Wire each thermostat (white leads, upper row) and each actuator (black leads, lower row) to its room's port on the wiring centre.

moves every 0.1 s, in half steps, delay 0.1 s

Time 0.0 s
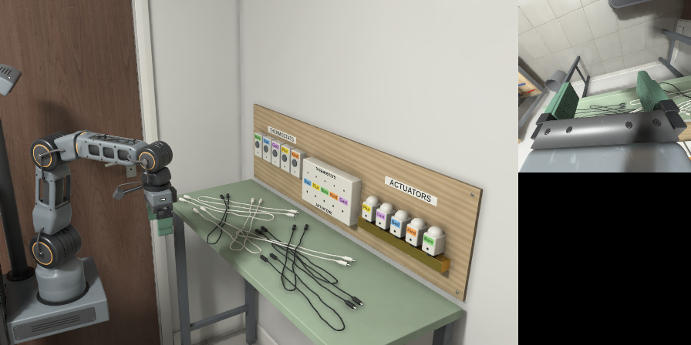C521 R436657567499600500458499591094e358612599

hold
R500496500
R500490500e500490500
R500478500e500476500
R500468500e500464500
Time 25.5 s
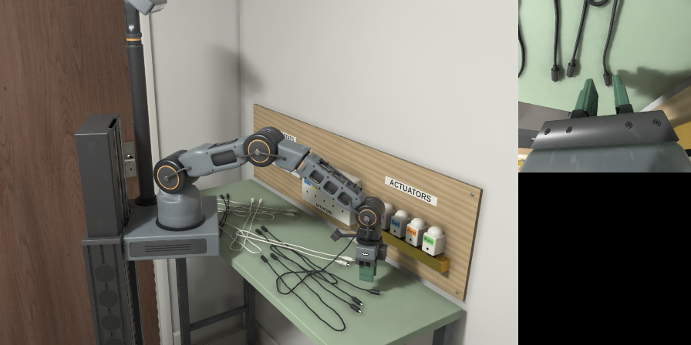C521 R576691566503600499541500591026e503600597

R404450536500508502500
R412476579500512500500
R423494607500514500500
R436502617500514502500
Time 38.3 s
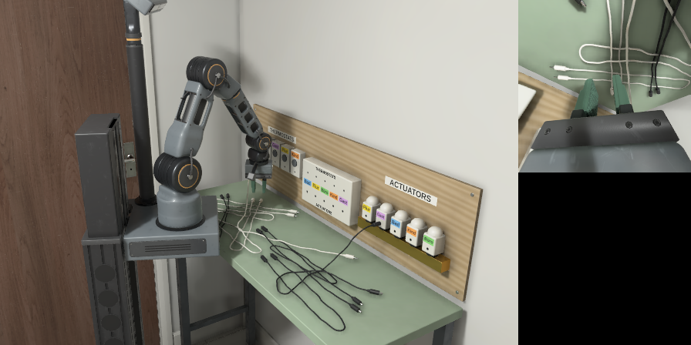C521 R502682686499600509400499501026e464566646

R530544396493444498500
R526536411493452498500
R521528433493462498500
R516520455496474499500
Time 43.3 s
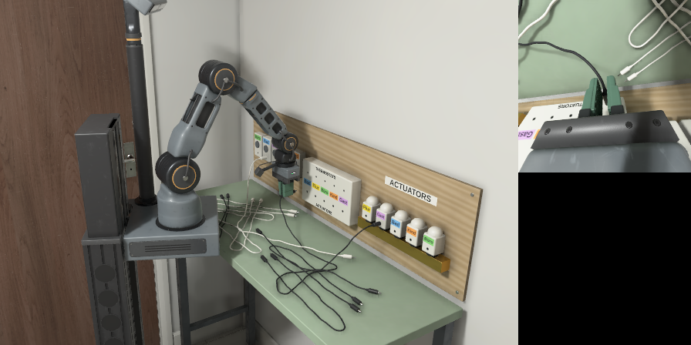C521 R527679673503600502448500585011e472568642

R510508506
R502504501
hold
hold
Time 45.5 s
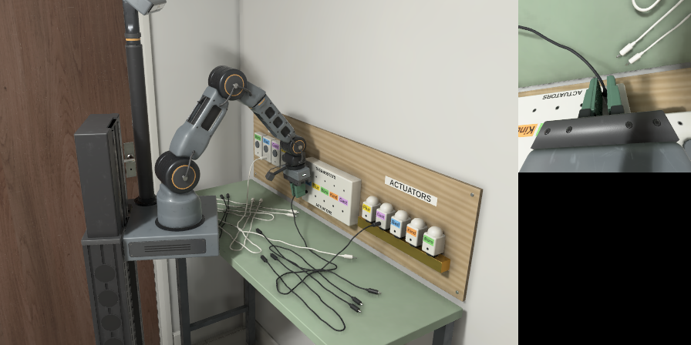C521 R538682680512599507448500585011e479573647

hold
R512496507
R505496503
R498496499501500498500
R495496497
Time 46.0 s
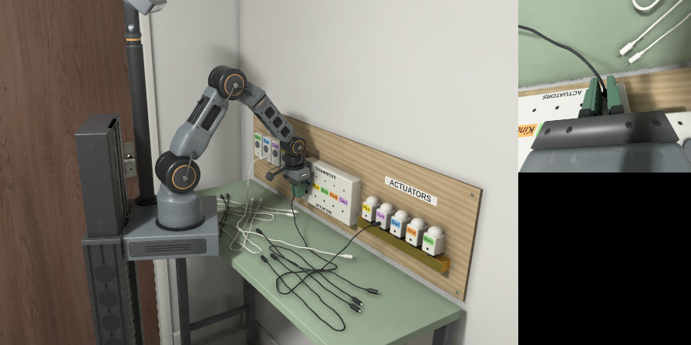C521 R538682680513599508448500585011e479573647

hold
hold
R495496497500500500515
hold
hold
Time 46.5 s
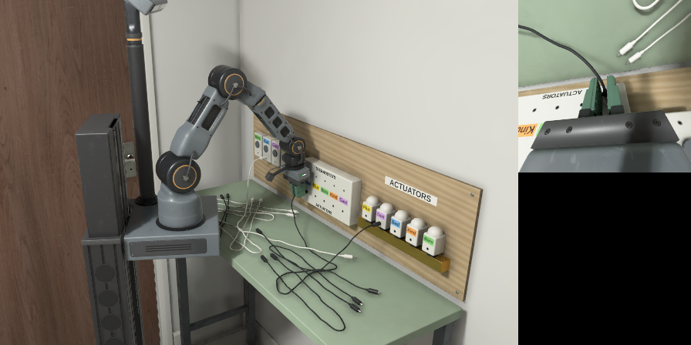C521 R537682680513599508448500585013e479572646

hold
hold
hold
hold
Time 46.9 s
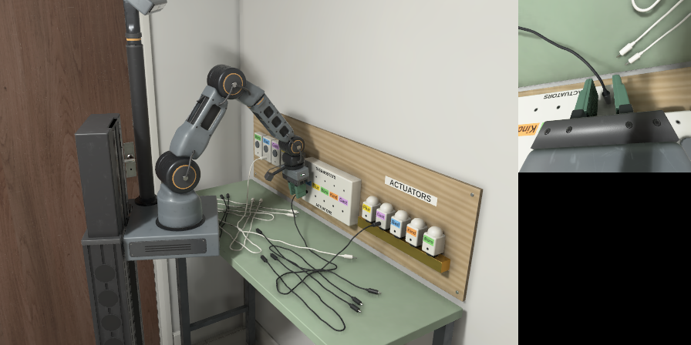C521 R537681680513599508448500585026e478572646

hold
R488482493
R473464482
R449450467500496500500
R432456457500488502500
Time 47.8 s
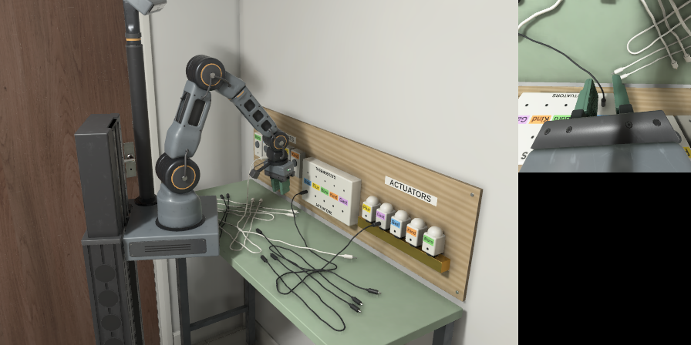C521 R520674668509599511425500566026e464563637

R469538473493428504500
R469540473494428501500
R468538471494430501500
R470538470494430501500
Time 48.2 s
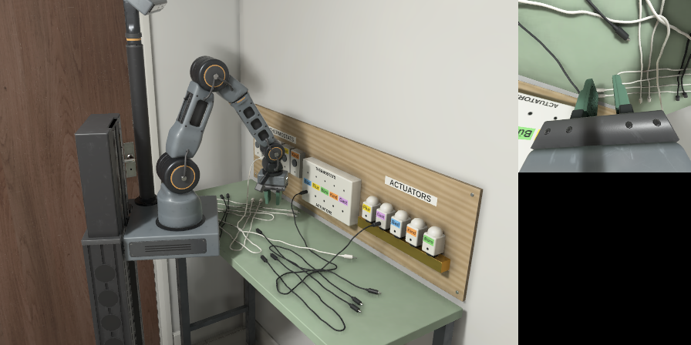C521 R513682663501600509402500521026e466564637

R472538470494428499500
R472538472494430499500
R475532475496440499500
R479526481496450499500
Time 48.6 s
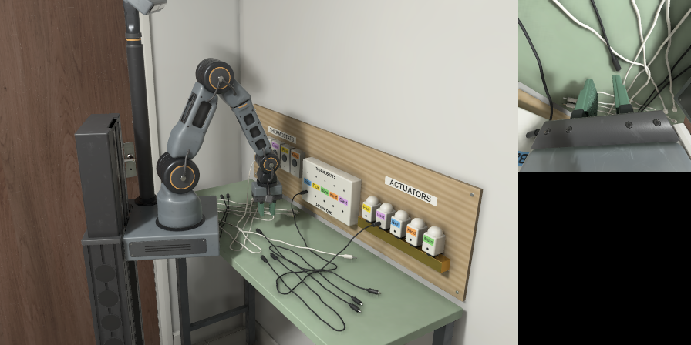C521 R507690657497600505404499471026e470566638

R484518485496464499500
R490512492498478499500
R497506497500490498500
R500502498500496500500
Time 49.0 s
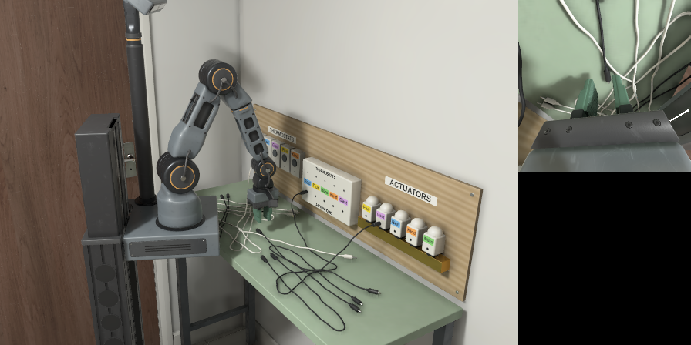C521 R504694654497600503413499450026e472567638

hold
hold
hold
R493512512500502500491
R487528524500504500500
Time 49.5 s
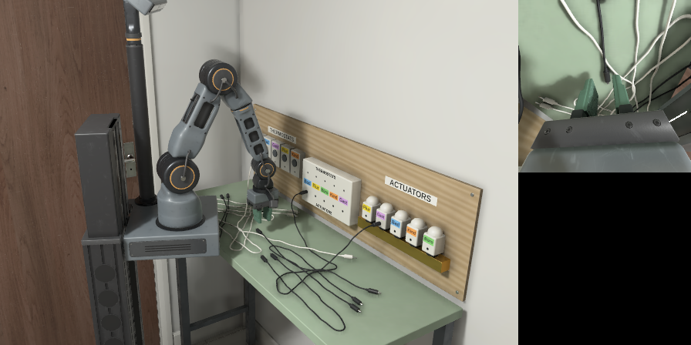C521 R504694654497600503414499449026e472567638

R481542531500504500500
R479548532500504500500
R485548522
R498544507
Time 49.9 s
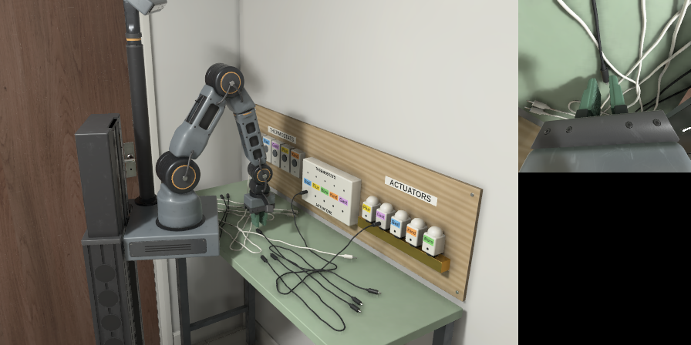C521 R501701659497600502412499452017e478571645

R510526483
R517510467
R518502465
R514502472
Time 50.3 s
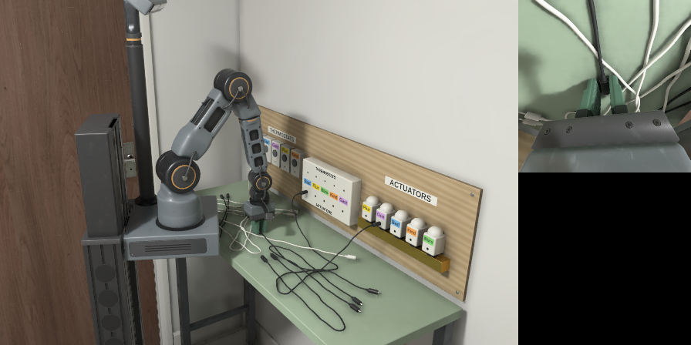C521 R502707658497600502412499452017e483575646

R508502484
hold
hold
hold
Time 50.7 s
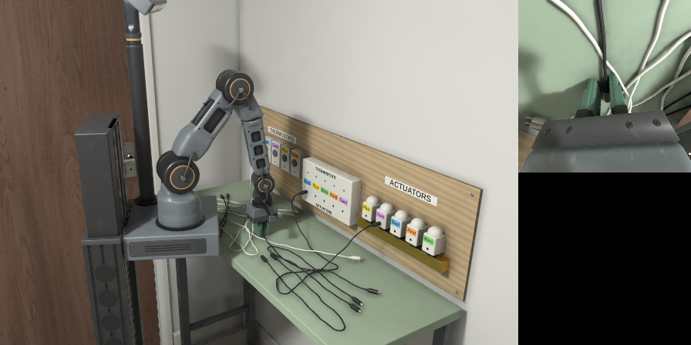C521 R504707654497600503412499452017e485575644

hold
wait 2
R500502498500500500482
hold
hold
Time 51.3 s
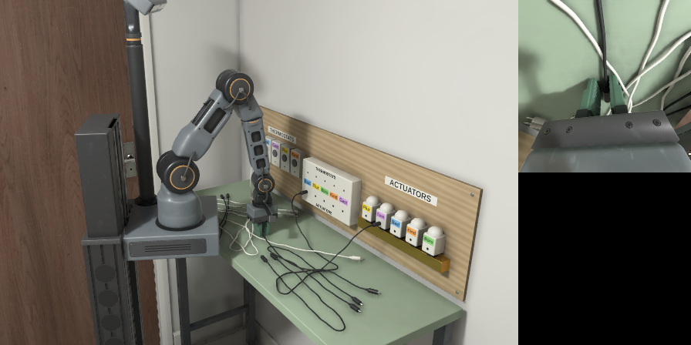C521 R504707654497600502412499452017e485575644

hold
hold
hold
R502502501
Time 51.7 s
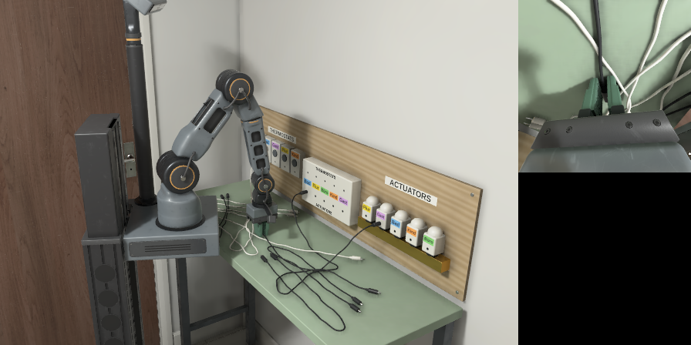C521 R503707654497600502412498452012e485575644

hold
hold
hold
R502480500
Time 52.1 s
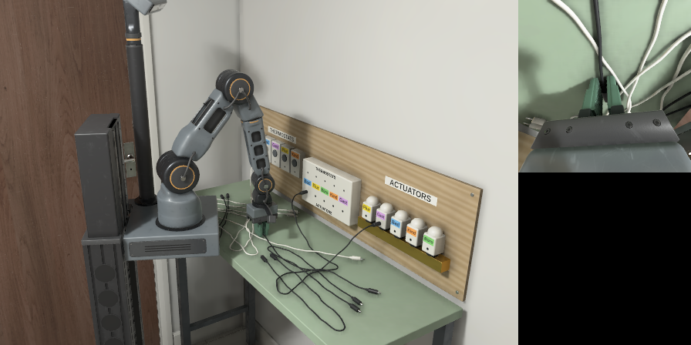C521 R503707654497600502412498452012e485575644

R504454499
R505426495
R509408487500506500500
R531408466500518500500
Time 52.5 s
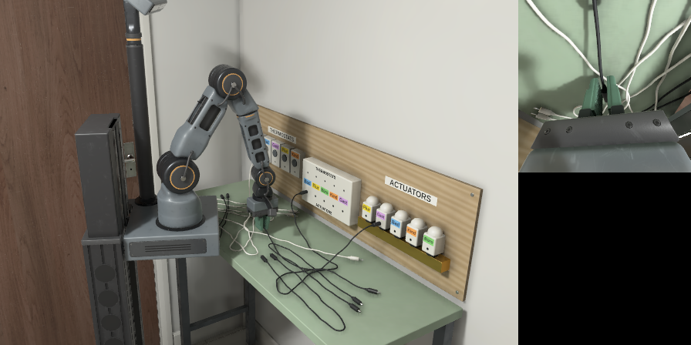C521 R504699654497600503412499452011e477570640

R552422444500530500500
R574444424500542500500
R585464411498550500500
R590474406498554500500
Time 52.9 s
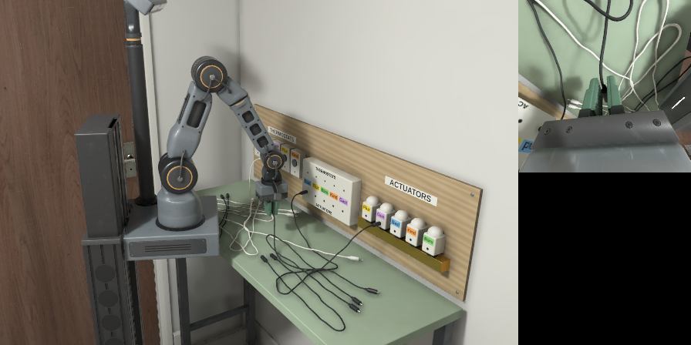C521 R514682644498600504405499470011e467564631

R590476406498554500500
R590476406498554500500
R592478405498554499500
R592478405500554498500
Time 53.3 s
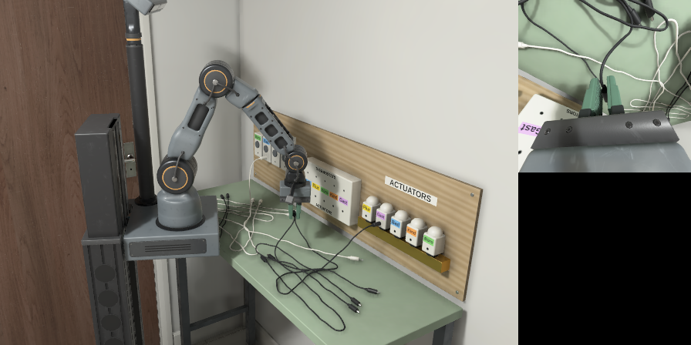C521 R535676622499600504401499513011e476567622

R590476406500554500500
R590476406498554500500
R592478405498554500500
R590478406500554498500
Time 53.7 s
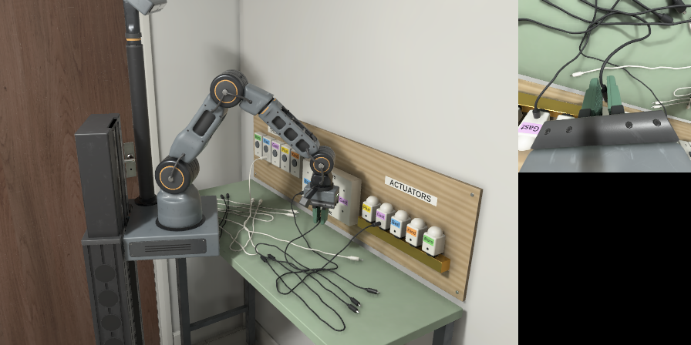C521 R551672606500600503411499545011e484572616

R591478408500554498500
R593482415498552499500
R593494428498546500500
R587514460500534500500
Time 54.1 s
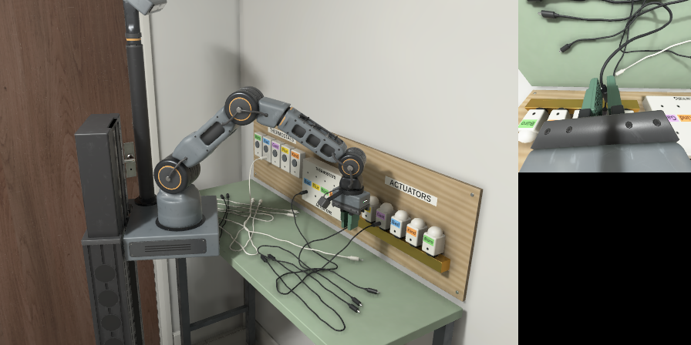C521 R570668587501600502434499575011e495584608

R572532493500520498500
R550534512500508498500
R532524515
R514512507
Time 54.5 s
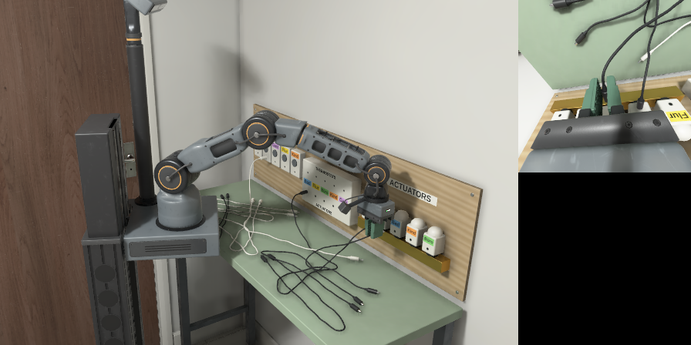C521 R585672582502600502448499585011e506599605

R505504503
hold
hold
hold
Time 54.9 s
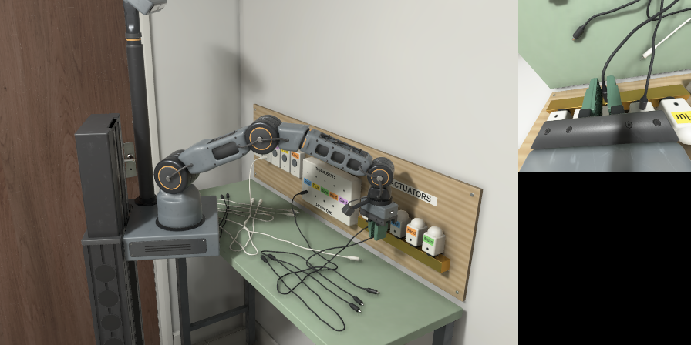C521 R587674583502600502448499585011e507602605

hold
hold
R515502509
R527502518
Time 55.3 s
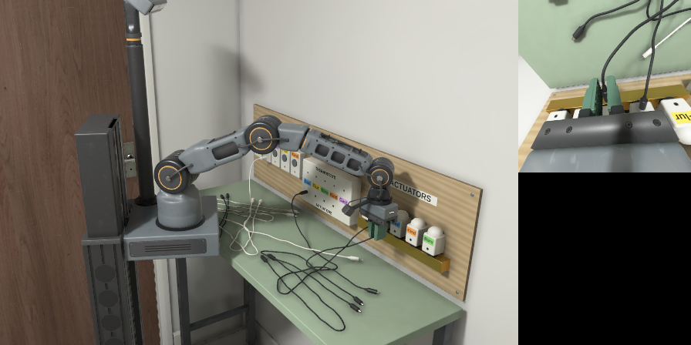C521 R587674583502600502448499585011e507602605

R532502521
R524500515
R517498510
R514500507
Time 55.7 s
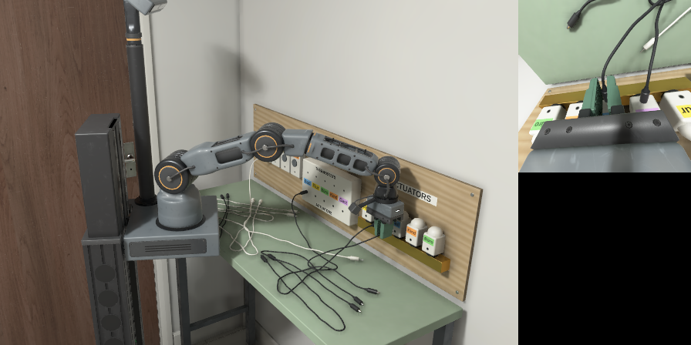C521 R593674587502600502448499585011e511609606

R508500506
hold
hold
R508500506
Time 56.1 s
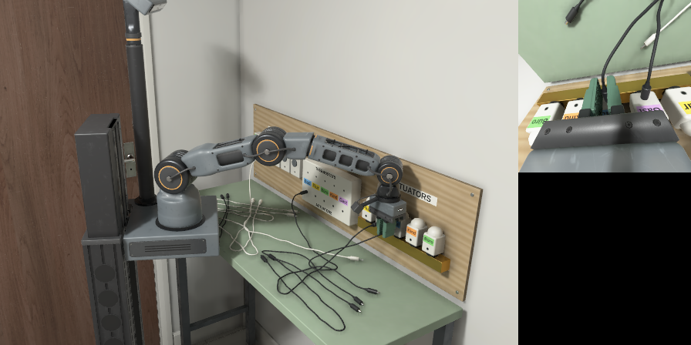C521 R594674587502600502448499585011e512611607

R513500509
R517502510
R519502512
R517502512
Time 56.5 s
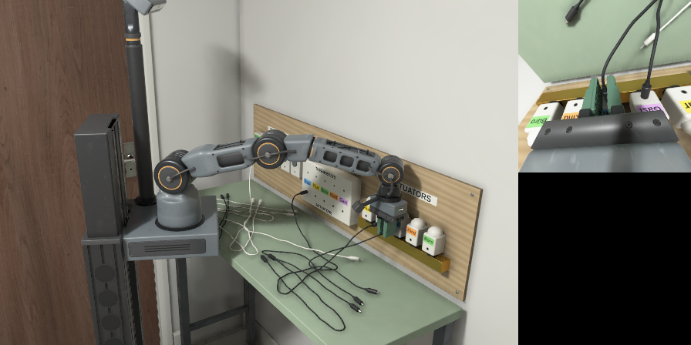C521 R595674588500600502448499585012e513615607

hold
hold
R505500505
R496500499
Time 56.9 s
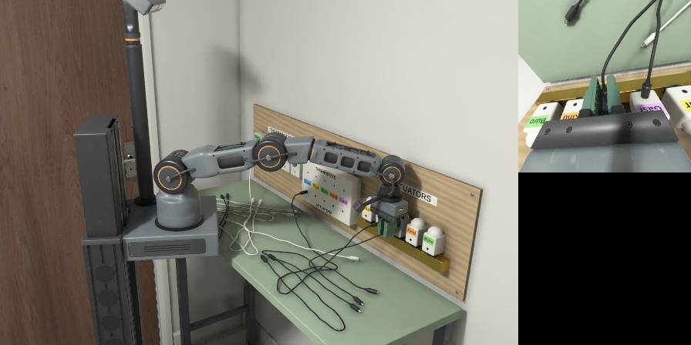C521 R595674588500600502448499585011e514616607

R493500498
hold
R496500499
R495500497
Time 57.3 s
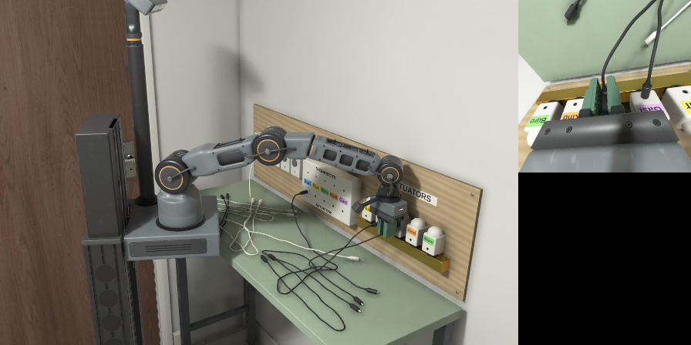C521 R595674588502600502448500585011e512611607

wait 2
R503500503
R510500508
R519500512
R524500513
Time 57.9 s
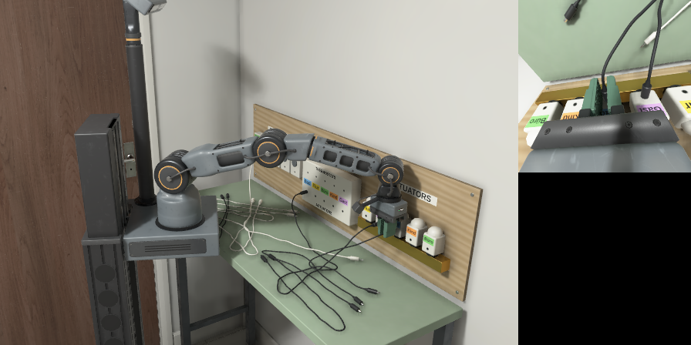C521 R595674588501600502448499585011e513613607

R524500513
R519500512
hold
R517500512
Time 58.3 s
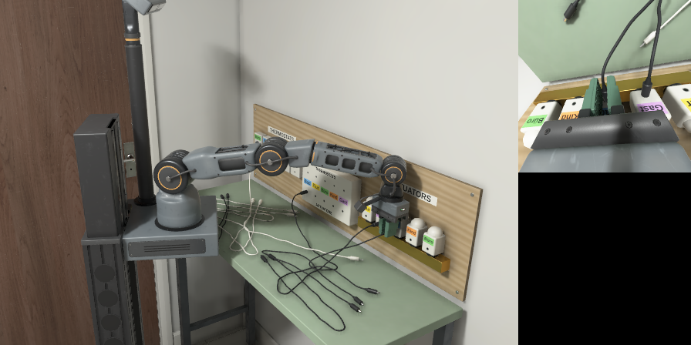C521 R596674588500600502448498585012e514619607

R515500511
R507500504
R496498499
R495498497
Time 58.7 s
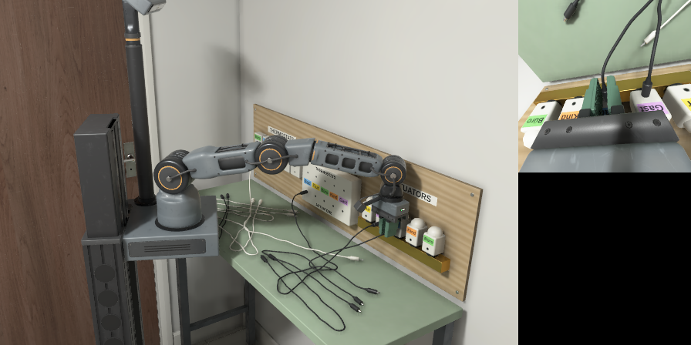C521 R596674589500600501448499585011e514617607

R495498497
R495498497
hold
hold
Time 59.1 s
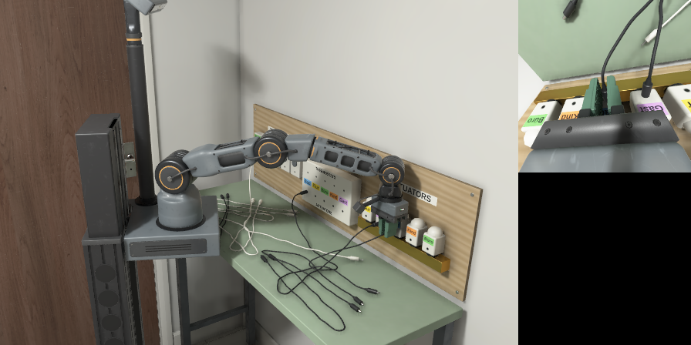C521 R596674589502600502448500585011e513613607

R495498497500500502515
hold
hold
hold
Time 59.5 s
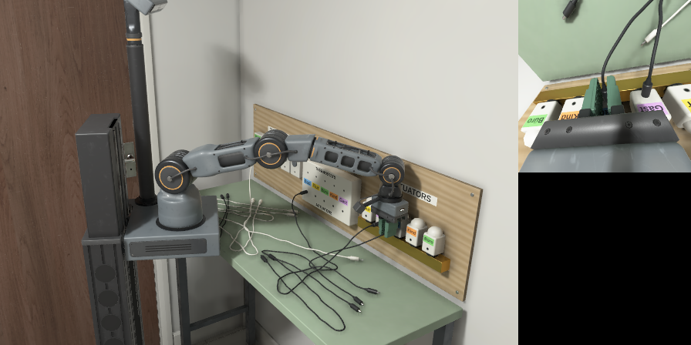C521 R596674589502600502448499585011e513613607

hold
hold
R500500502
hold
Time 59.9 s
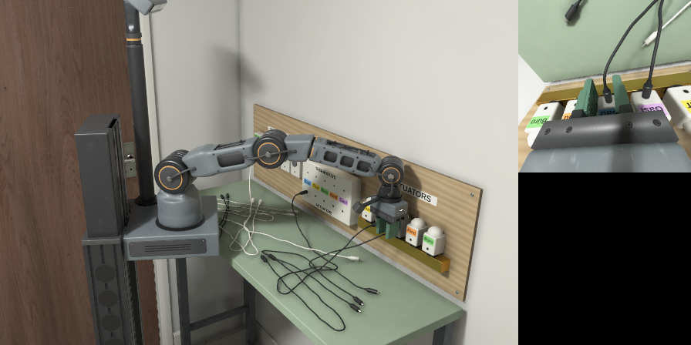C521 R595674588501600502448499586026e513613607

R500500502
R500500502
hold
R493490498
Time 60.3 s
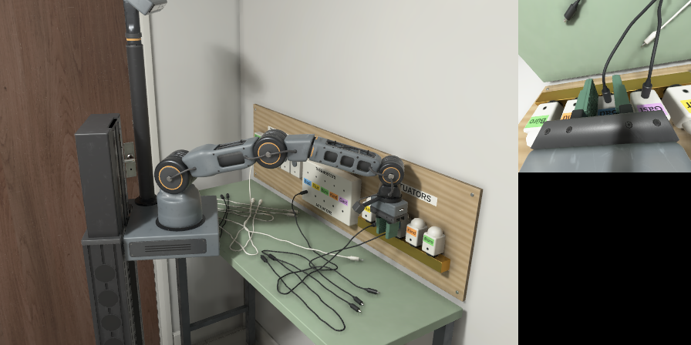C521 R595674588501600502448499586026e513613607

R481472488
R459454477
R436444464500502500500
R420448476500520500500
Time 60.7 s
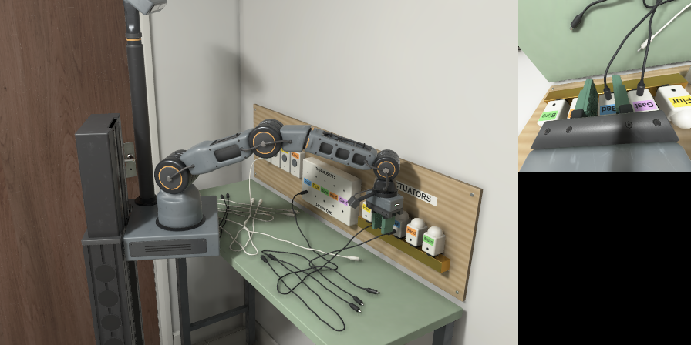C521 R589668585502600502448499586026e509605606

R416462508500546500500
R424480543500564500500
R439492562500570500500
R458518572500570502500
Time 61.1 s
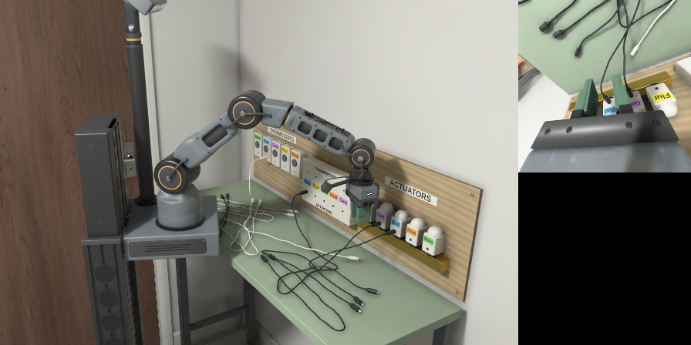C521 R573661588503600501480500598026e496584608

R476554578500568502500
R494588576500558502500
R508606568500546500500
R513608554500534500500
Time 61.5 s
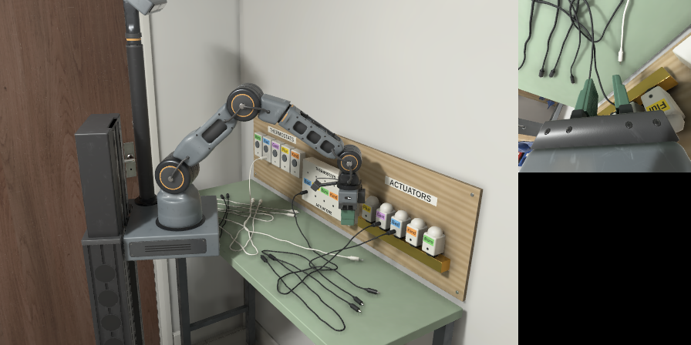C521 R569673604502600499524500597026e494581615

R515596544500524500500
R514574532500516500500
R511550520500510500500
R507528511501506498500
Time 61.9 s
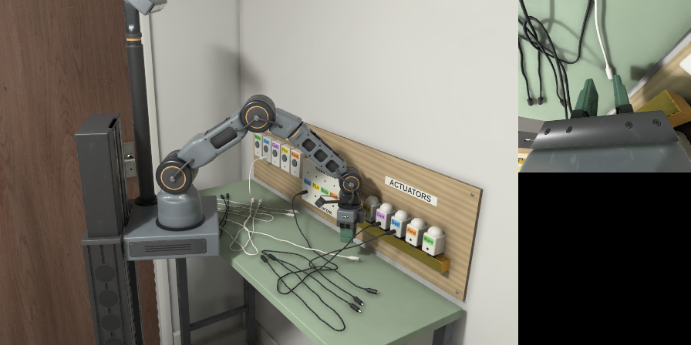C521 R572692612502600498540501592026e503590619

hold
R500502502500500500500
hold
hold
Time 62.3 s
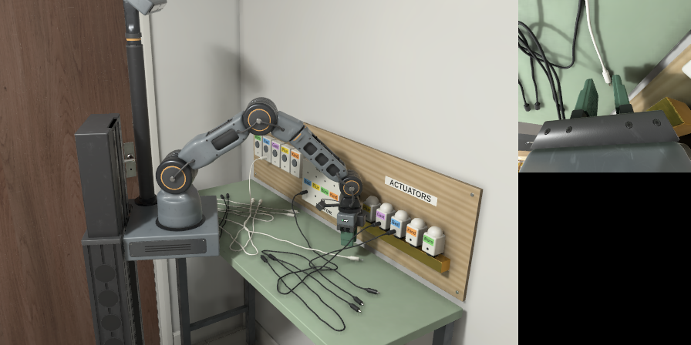C521 R572694613502600498542501591026e504592619

hold
R500518498500494500500
R500538498500486500500
R501552498500484500500
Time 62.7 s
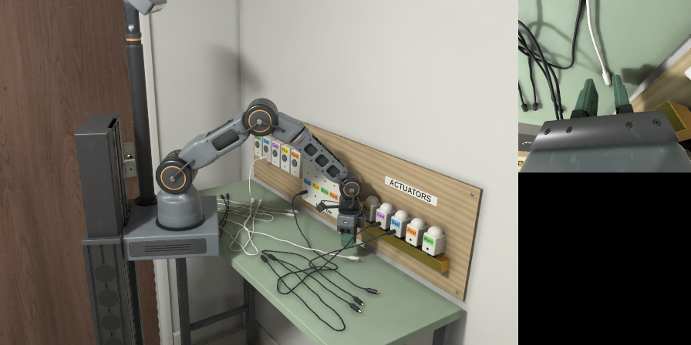C521 R572697613502600498539501592026e505593619

R501554498500488500500
R500546500500494500500
R500532500
R500514500
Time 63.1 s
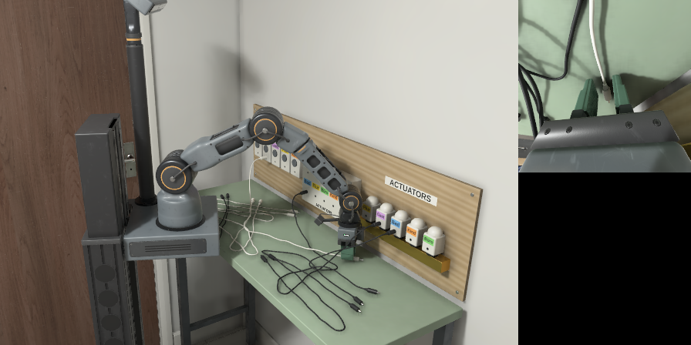C521 R572707613502600499532501595026e509599619

hold
hold
hold
R500500500
hold
hold
R500500500500500500473
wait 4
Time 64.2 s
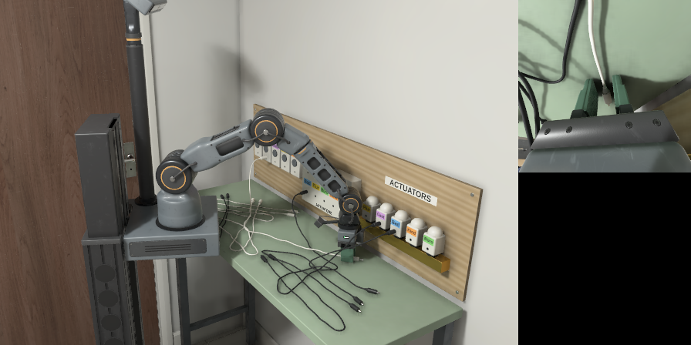C521 R572708613502600499532501595026e509600618

hold
hold
hold
R500488500
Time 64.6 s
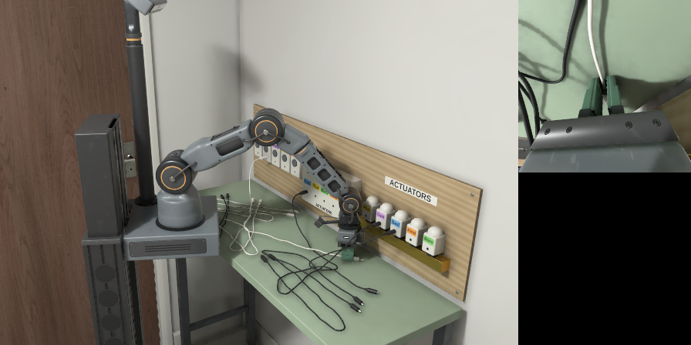C521 R572708613502600499532501595011e509600618

R500468500
R498442500
R494420499
R491400498
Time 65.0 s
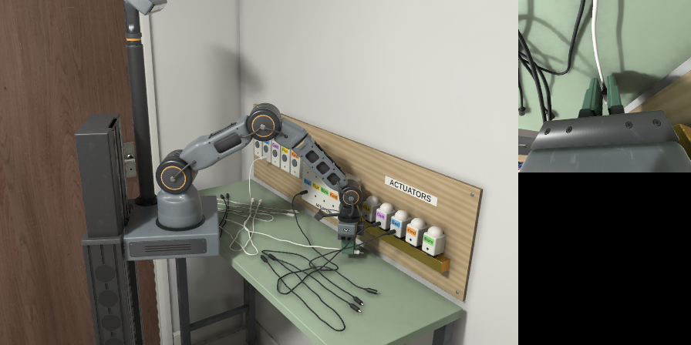C521 R572699613502600499532500595011e507596619

R483386496500498500500
R469392510500492500500
R447410538500480502500
R434434568500470502500
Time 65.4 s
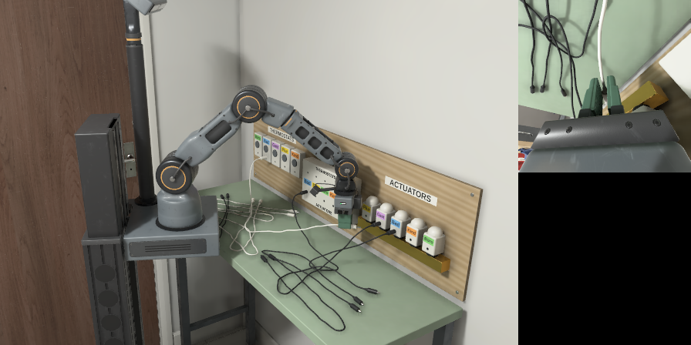C521 R566675615503600499526500597011e493579621

R426452586500464500500
R424464593500460502500
R422468595500460502500
R422468595500460502500
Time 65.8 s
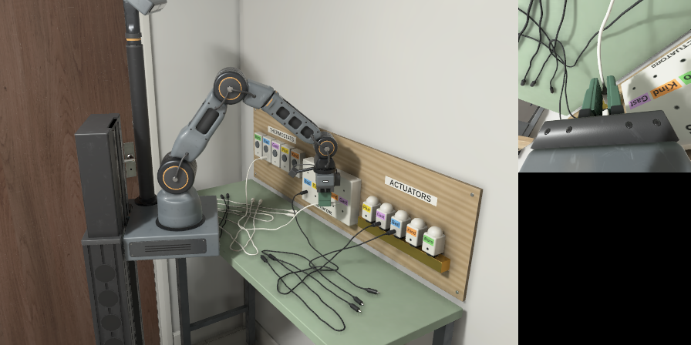C521 R552667631503600499502500600011e482571626

R422468595500460502500
R422468595500460502500
R422468595500458502500
R425472597502460501500
